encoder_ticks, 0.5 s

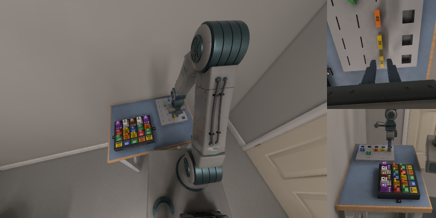R joints -4 24 4 134 -5 22 1, 409 44 55, 0 0 -100, 19 -98 0, 23. Torso joints 507. Camera -4 147 709, 59 -3 -81, -5 -100 0
2006,2322,2095,3577,1994,2297,2060,23,507

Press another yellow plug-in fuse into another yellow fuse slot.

1999,2359,2087,3578,1988,2259,2065,23,507
